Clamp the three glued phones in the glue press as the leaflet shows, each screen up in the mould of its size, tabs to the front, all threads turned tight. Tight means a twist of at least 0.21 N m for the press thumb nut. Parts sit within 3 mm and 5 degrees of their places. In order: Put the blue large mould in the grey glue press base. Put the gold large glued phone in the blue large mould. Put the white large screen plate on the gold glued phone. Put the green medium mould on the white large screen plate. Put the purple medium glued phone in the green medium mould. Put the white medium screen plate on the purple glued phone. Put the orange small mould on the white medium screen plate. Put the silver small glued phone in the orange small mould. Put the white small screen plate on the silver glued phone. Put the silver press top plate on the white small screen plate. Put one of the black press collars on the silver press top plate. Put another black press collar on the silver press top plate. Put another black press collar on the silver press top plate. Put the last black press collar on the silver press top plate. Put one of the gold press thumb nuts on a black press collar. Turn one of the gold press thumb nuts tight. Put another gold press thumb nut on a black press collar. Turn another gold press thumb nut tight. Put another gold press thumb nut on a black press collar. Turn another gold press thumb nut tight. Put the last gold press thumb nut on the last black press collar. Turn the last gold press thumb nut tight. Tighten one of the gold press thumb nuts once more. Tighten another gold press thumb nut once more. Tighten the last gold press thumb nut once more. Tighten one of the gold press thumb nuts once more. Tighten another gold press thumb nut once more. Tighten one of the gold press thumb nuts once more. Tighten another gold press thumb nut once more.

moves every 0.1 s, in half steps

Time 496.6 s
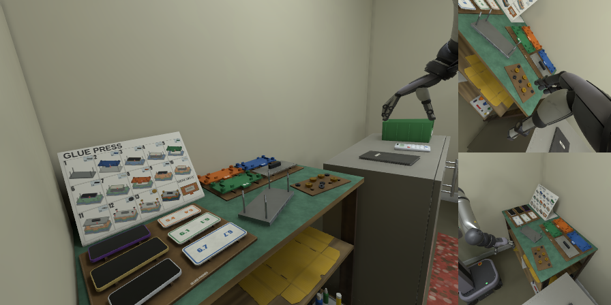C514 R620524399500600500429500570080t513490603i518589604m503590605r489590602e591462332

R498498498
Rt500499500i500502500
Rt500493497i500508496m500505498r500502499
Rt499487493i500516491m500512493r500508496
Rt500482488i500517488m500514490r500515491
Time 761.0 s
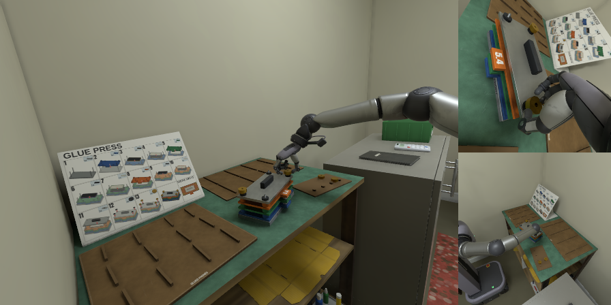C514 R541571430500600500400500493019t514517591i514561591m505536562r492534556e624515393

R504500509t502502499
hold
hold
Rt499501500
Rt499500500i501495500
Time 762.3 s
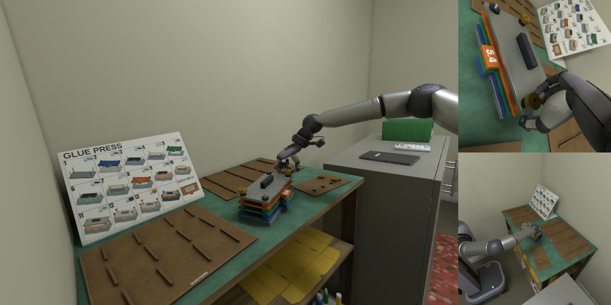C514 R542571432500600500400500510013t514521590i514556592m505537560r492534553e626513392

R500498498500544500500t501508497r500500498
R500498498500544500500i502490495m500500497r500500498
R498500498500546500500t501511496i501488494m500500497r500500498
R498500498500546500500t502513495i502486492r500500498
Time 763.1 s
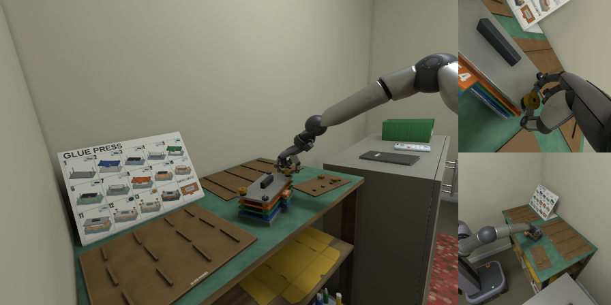C514 R542571432500600500421500561013t512521591i518556592m505537554r492535548e618495382

R499500496500546500500r500501499
R500500498500546500500m500500499
R500500498500546498500
R500498498500542498500
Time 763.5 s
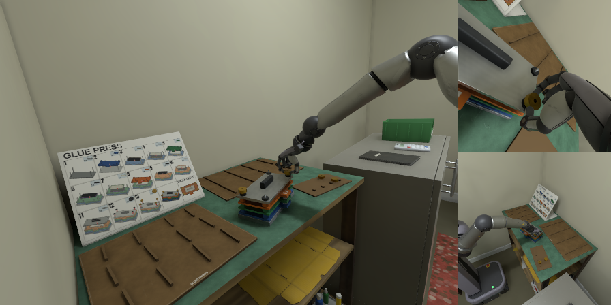C514 R542571432500600500440500580013t512521591i515556592m505538553r492536547e607488373

R500498498500532498500
R500498498500524500500
R500498498502518500500
R500498498502516500500
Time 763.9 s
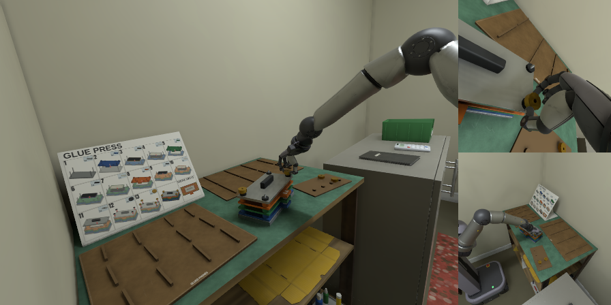C514 R542571432500600500454500589013t512521591i515556592m505538552r492536547e599486368

R500498498502516500500
R500498498500516500500
R500498498500516500500t506519491
R500498498500516500500
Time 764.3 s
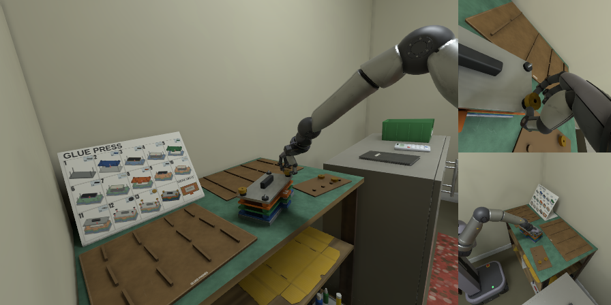C514 R542571432500600500462500593013t512521591i515556592m505538552r492536547e595486365

R500498498500518500500
R500498498500518500500
R498498498500516500500
R498498498500516500500
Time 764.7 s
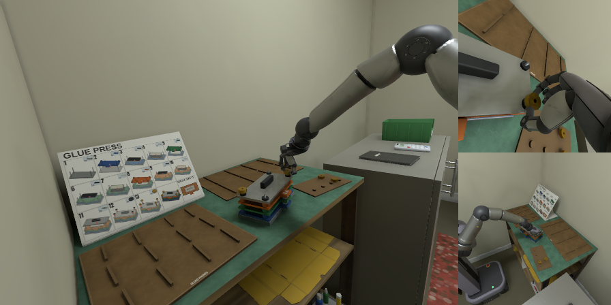C514 R542571432500600500472500596013t512521591i515556592m505538552r492536547e592486363

R500498498500516498500
R500498498502516498500t507519490
R500498498502516500500
R500498498500516500500
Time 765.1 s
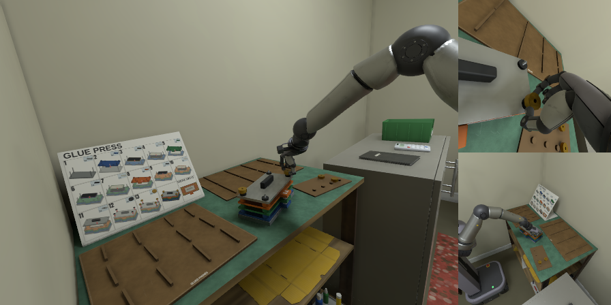C514 R542571432500600500479500598013t512521591i515556592m505538552r492536547e589486361

R500498498500518500500
R498498498500522500500
R498498498500530500500
R500498498500496500500
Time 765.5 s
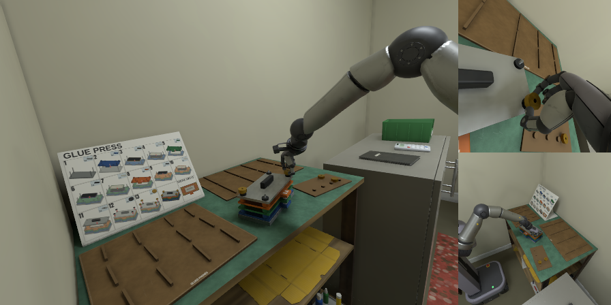C514 R542571432500600500493500600013t512521591i515556592m505538552r492536547e586487359

hold
hold
R498498498
hold
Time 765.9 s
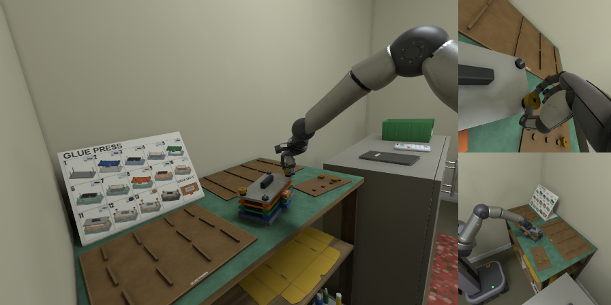C514 R543571432500600500486500599013t514521591i515556592m505538552r492536547e587487360

Rt505514495i502486493
Rt501504498i500495498
Rt500499500i500501500
Rt500497500i500502500
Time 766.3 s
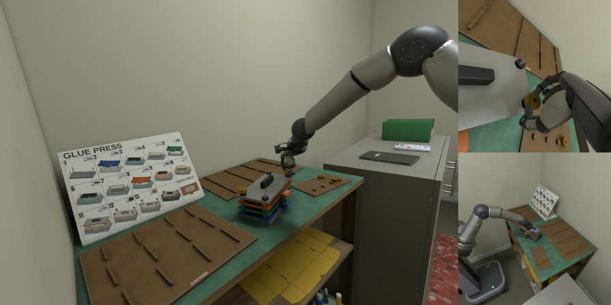C514 R542571432500600500486500599014t513521591i515557592m505538552r492536547e587487360

Rt500496500i500504500
Rt500495500i500505500m500500501
Rt500495499i499506499m500499504r500499504
Rt500497500m500498506
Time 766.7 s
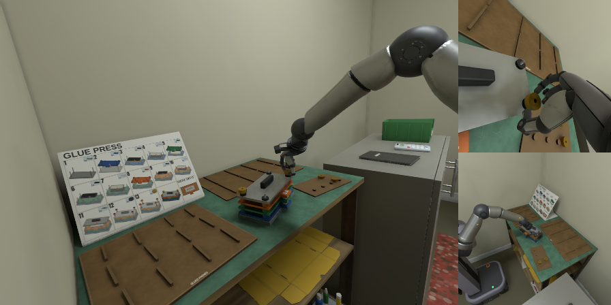C514 R542571432500600500486500599022t514515590i515563592m505537555r492535549e587487359

Rt500499500i499502499m500499507r500500505
Ri499500500m500500505r500499505
R500494498m500501504
R500476498
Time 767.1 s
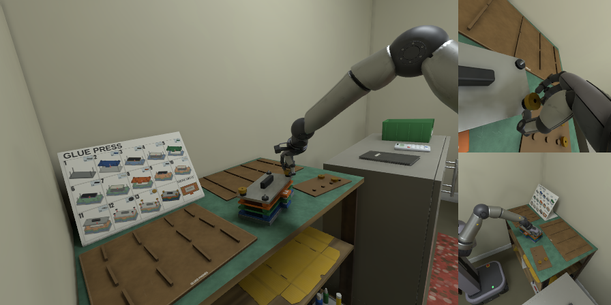C514 R542570432500600500486500599023t514515591i514564592m505536561r492534555e587487359

R505460507500496500500
R524462533500482500500
R548480562500466500500
R566508581500454500500
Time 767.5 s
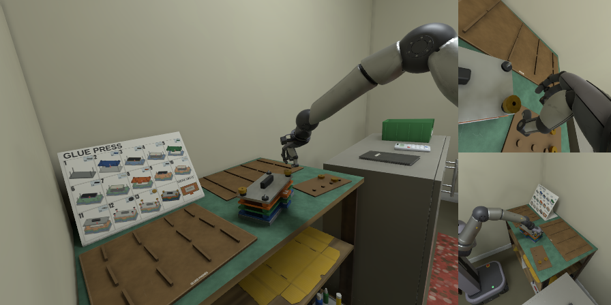C514 R546565437500600500477500597023t514515591i514564592m505537562r492534555e595485364

R578528586500448500500
R585538581500446500500
R588540573500444500500
R596540566502444500500
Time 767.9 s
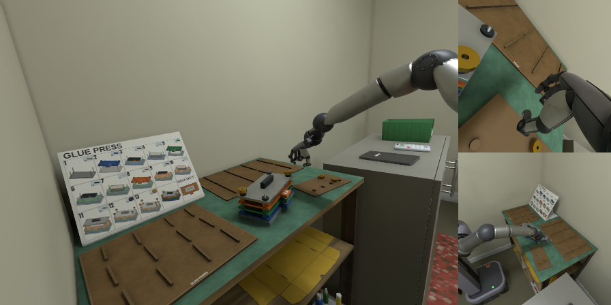C514 R560571451500600499447501585023t514515591i514564592m505537562r492534555e618495382

R603542558502444500500
R605540546502446500500
R601536535500450500500
R583528523500460500500
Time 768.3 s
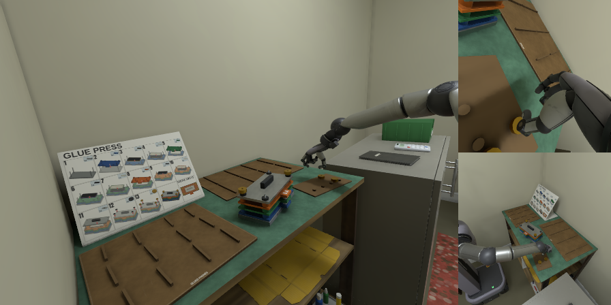C514 R580579461500600499420501560023t514515591i514564592m505537562r492534555e639513390

R558518515502470500500
R531510506502482500500
hold
hold
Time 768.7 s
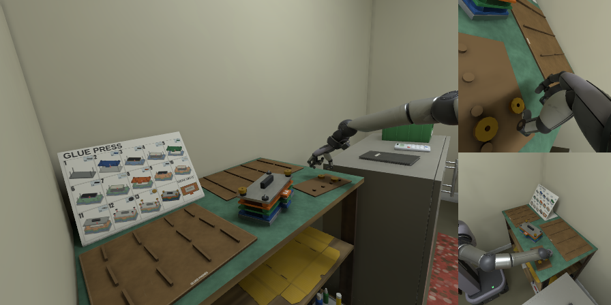C514 R586581463500600500414500552023t514515591i514564592m505537562r492534555e644520391

hold
R498500498
R499514494500492500500
R502530490500484500500
R502536490500484498500
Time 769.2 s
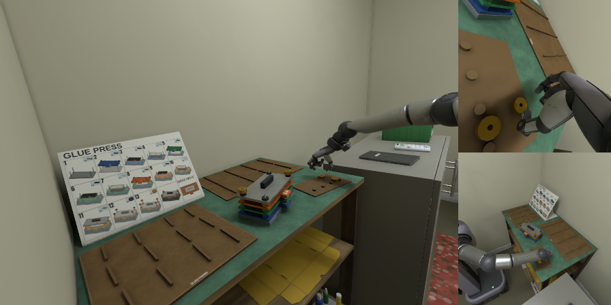C514 R586584462500600500412500548023t514515591i514564592m505537562r492534555e644521391

R501534494
R499526496500496500500
R498522498
R500514498
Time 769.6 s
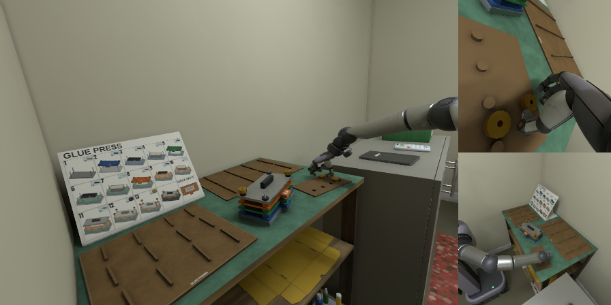C514 R586589462500600500410500544023t514515591i514564592m505537562r492534555e643524392

hold
hold
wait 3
Rt500505500i500495500
hold
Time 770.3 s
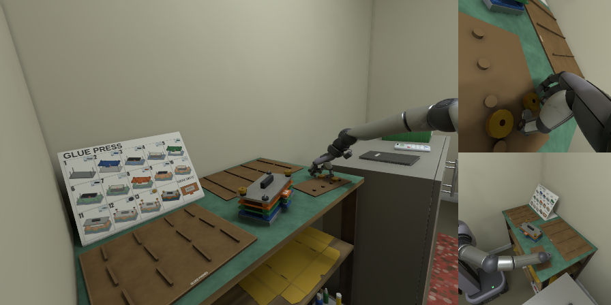C514 R586590462500600500410500544022t514515591i514563592m505537562r492534555e643525392

Ri500495500
Rt501503500i501495500
Ri501495500
Rt500499500i500499500
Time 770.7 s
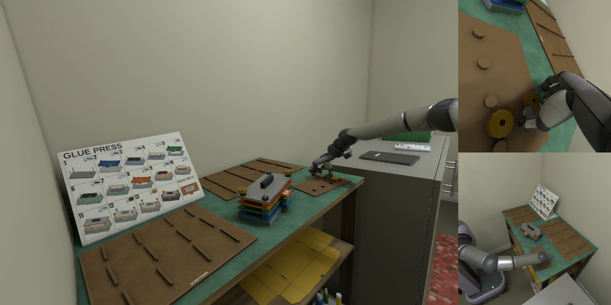C514 R586590462500600500410500544015t514519591i514557592m505537562r492534555e643525392

Rt499500499i500498499m500500499
Rt499503498i500496498m500500497r500500498
R496488497t500504498
R491472494t501505498i501495498m500500497r500500497
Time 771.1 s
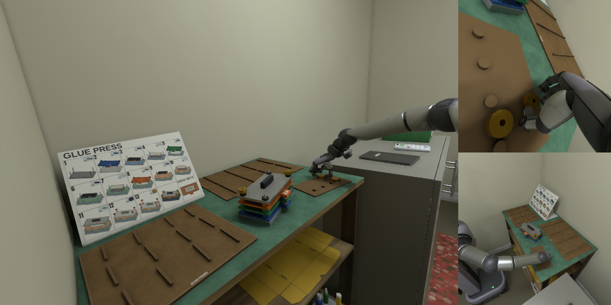C514 R586590462500600500410500544014t514520590i514556591m505537560r492534554e643524392

R472456489500496500500t501504499i501494498m500500497
R443452479500492500500r500500498
R416452472500490500500m500500497r500500498e465478504
R400454467500488500500t499504499r500500498
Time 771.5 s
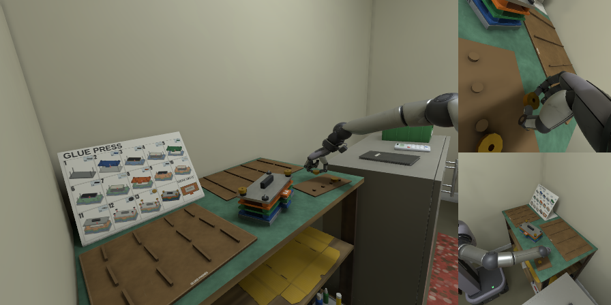C514 R578582459500600500409500541013t515521590i514556592m505537557r492534551e640520392

R395456464500486500500
R395458464500486500500m500500498r500500498
R393456464500486500500
R393456464500486500500
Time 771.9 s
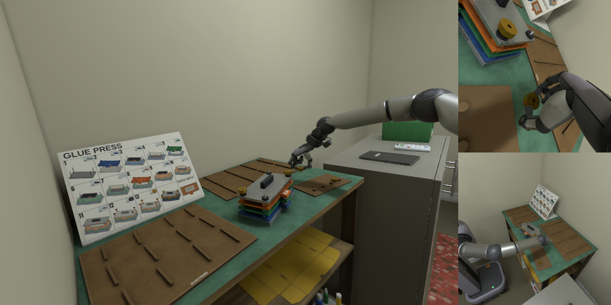C514 R559575453501600500406501533013t514521591i514556592m505537554r492534549e629516393

R393456464500486500500m500501499r500501499
R395458464500488500500
R395460464500488500500
R400464467502488500500
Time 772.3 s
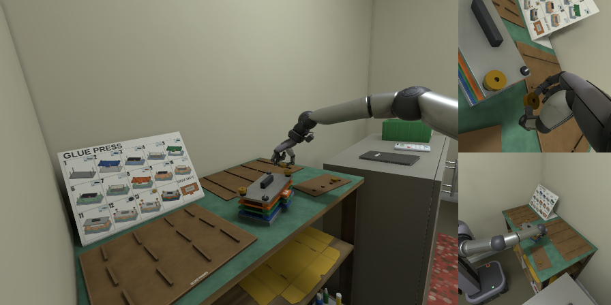C514 R540568447501600499403501525013t514521591i514556592m505538553r492535548e615514392

R414472470502488502500r499501499
R433482476
R458488484500494502500
R479492492
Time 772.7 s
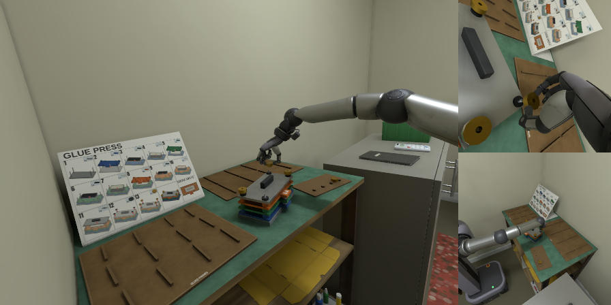C514 R527564443500600500402500520013t514521591i514556592m505538553r491536547e605515391

hold
hold
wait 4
R503498496
hold
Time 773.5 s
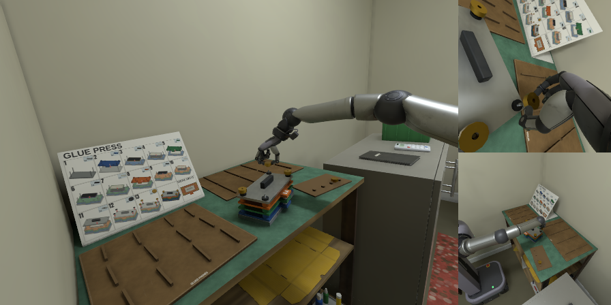C514 R526564443500600500402500519013t514521591i514556592m505538553r491536547e604516391

hold
R500496498500500498500
hold
R498498498
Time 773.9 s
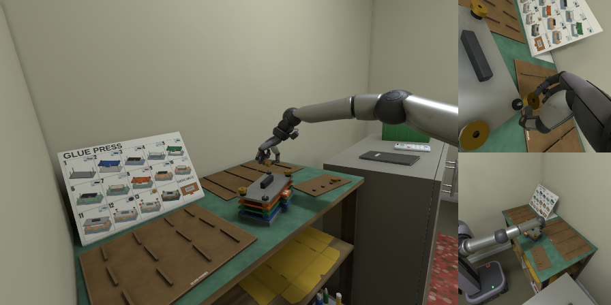C514 R527564443501600500402501519013t514521591i514556592m505538553r491536547e604515390

R499500496
R499504496
R499508496502500502500
R501512496
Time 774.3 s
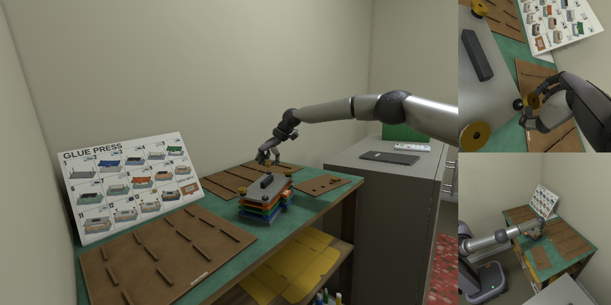C514 R526565443500600500402500519013t514521591i514556592m505538553r491536547e604516391

R501512496
R501510496
R500510498
R500510498
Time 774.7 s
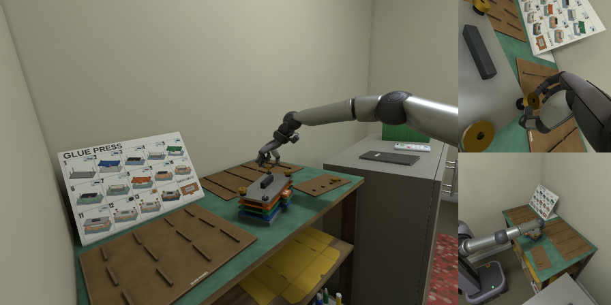C514 R526567443500600500402500519013t514521591i514556592m505538553r491536547e605516391

R500512498
R499510496
R499506496
hold
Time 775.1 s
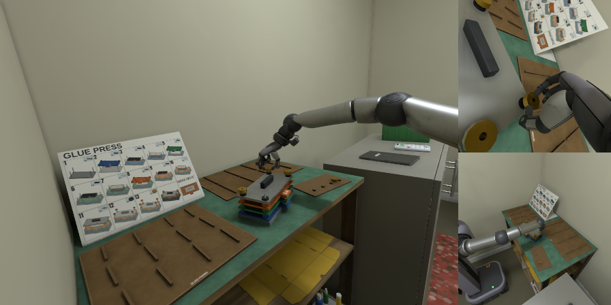C514 R526569443499600500402499519013t514521591i514556592m505538553r491536547e605517391

R500498498
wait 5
Rt500502499i501496499
R501498496t500501500i500499500
Rt500499500i500501500
Rt500497500i500502500
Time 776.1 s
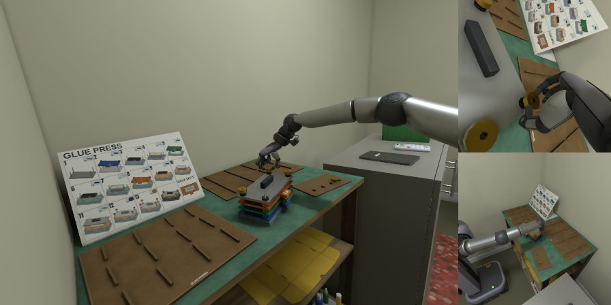C514 R527569443500600500402500519014t514521591i514558592m505538553r491536547e605517391

Rt500496501i500503500
R498498498t500497500
Rt500499500
Rm500499504r500499504
Ri500501499m500499506
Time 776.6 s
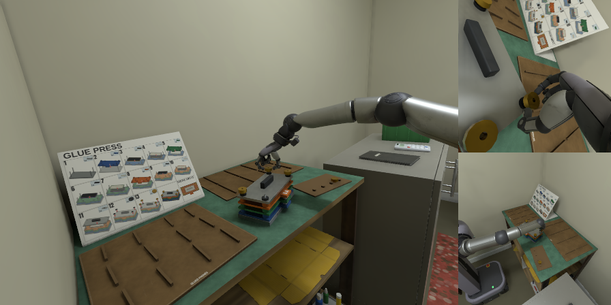C514 R526569443500600500402500519019t514517591i514560592m505538554r491535548e605517391

Rm500499506r500500505
R504498501m500500505r500499505
R516498511
R518498522m500500502
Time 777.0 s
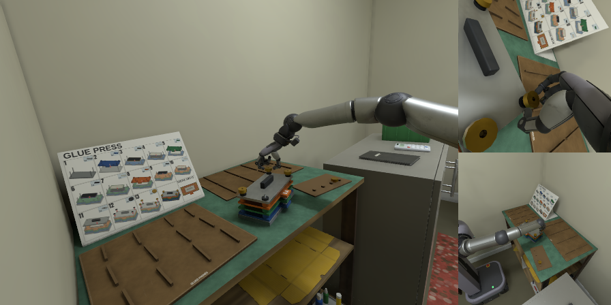C514 R527569443500600500402500519019t514518591i514561591m505537560r491534553e605517391

R496498522
R471498505m500500501
R461498468r501500501
R478498443
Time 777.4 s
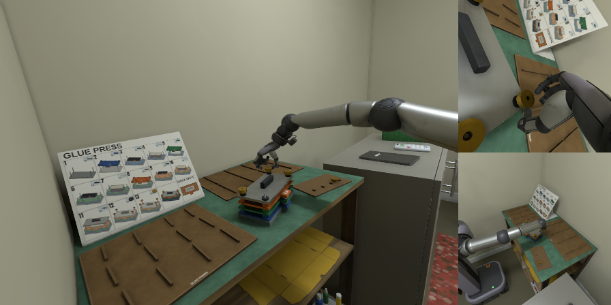C514 R525569446500600500402500519019t514517591i514561591m505537562r491534555e601519391

R508498445500500500500
R526498468t504503498
R533498518t502502499
R521498551
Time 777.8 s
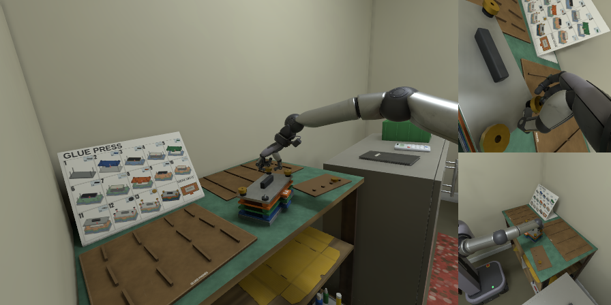C514 R528569440500600500402500519018t514518590i514562591m505537562r492534556e608514391

R491500549t499500500
R469502523t499500500i499497500
R464498473
R480496443i500499500
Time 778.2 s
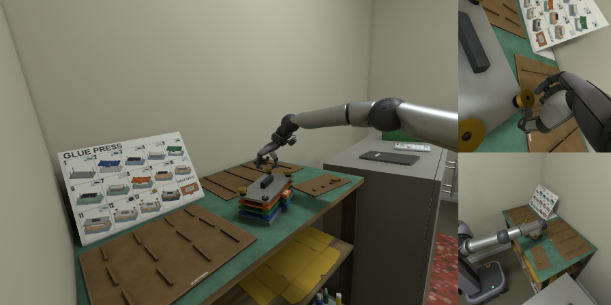C514 R525570445500600500402500519019t511517590i514561592m505537562r492534556e601519391

R509496443
R526498468t505502500
R533500518t503501500
R521500551t501500500
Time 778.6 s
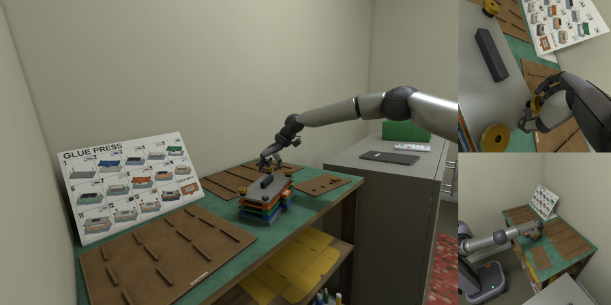C514 R528569440500600500402500519018t514518591i514561592m505537562r492534556e608514391

R493500552
R471500523t499500500
R464498473
R478496443
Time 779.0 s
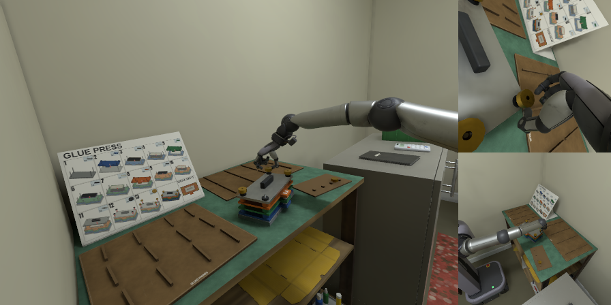C514 R525570445500600500402500519019t512517591i514561591m505537562r492534556e601519391

R509498443
R528498471t504503499
R533498518
R521498551t501501500
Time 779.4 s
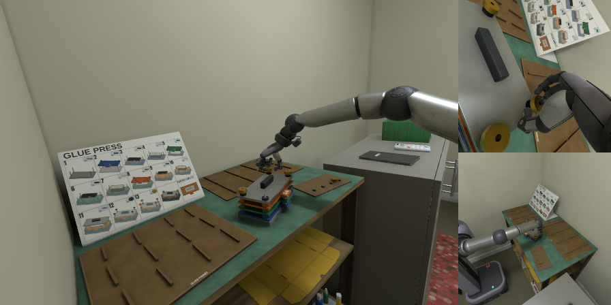C514 R528569440500600500402500519018t514518591i514561592m505537562r492534556e607514391

R491500549
R471502523
R464500475
R478496443
